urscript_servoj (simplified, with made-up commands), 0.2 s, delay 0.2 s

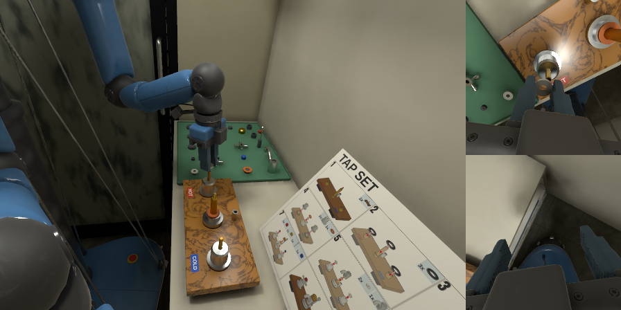R joints 43 -5 121 0 -102 0, 344 -463 132, 18 -16 -97, -68 -73 0, 94. L joints -32 8 109 -1 -112 0, 422 2 137, 7 -3 -100, -52 -85 -1, 23. Torso joints 792. Base. Camera 433 -507 511, 8 83 -56, 99 -2 11
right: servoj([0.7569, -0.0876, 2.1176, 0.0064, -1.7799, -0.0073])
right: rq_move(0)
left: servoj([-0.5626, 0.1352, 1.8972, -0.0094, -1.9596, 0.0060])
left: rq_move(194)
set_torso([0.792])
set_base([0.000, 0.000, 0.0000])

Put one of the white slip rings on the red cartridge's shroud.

right: servoj([0.7577, -0.0865, 2.1157, 0.0073, -1.7799, -0.0078])
left: servoj([-0.5748, 0.1488, 1.8711, -0.0029, -1.9417, 0.0037])
left: rq_move(221)
set_base([0.000, 0.000, 0.0001])
